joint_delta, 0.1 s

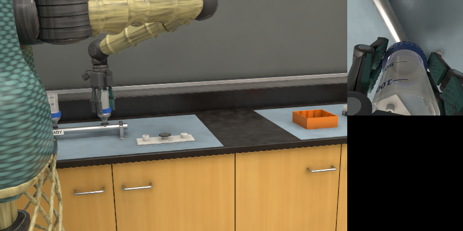R joints 97 48 66 109 89 71 8, 702 -215 1023, 0 0 -100, 78 -62 0, 57. Torso joints 834. Base. Camera -891 -430 1357, 97 -4 -23, -5 -100 -4

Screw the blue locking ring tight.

R494501504502494503763496 T503 B500500500
